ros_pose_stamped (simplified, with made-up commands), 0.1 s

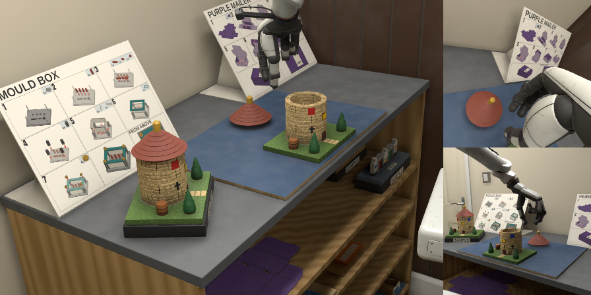R 625 -150 150, 1 0 -100, 52 -86 1, 30, tips 21 41 176, 34 92 178, 9 92 177, -14 58 91, -30 55 82. Base. Camera 31 1316 708, 41 -80 -43, -90 -43 -6
pose: {position: {x: 0.6252, y: -0.1499, z: 0.1503}, orientation: {x: 0.963, y: 0.269, z: 0.003, w: 0.002}}
gripper: {position: 0.0298}
thumb: {thumb_x: 0.0211, thumb_y: 0.0409, thumb_z: 0.1764}
index: {index_x: 0.0337, index_y: 0.0917, index_z: 0.1782}
middle: {middle_x: 0.0085, middle_y: 0.0923, middle_z: 0.1774}
ring: {ring_x: -0.0138, ring_y: 0.0577, ring_z: 0.0914}
little: {little_x: -0.0303, little_y: 0.0555, little_z: 0.0819}
base: {forward: 0.0000, left: 0.0000, turn_left: 0.000}

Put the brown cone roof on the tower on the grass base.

pose: {position: {x: 0.6719, y: -0.1589, z: 0.1302}, orientation: {x: 0.964, y: 0.265, z: 0.003, w: 0.002}}
gripper: {position: 0.0299}
thumb: {thumb_x: 0.0211, thumb_y: 0.0410, thumb_z: 0.1764}
index: {index_x: 0.0336, index_y: 0.0918, index_z: 0.1781}
middle: {middle_x: 0.0085, middle_y: 0.0924, middle_z: 0.1774}
ring: {ring_x: -0.0138, ring_y: 0.0567, ring_z: 0.0934}
little: {little_x: -0.0296, little_y: 0.0555, little_z: 0.0842}
base: {forward: -0.0001, left: 0.0000, turn_left: 0.000}
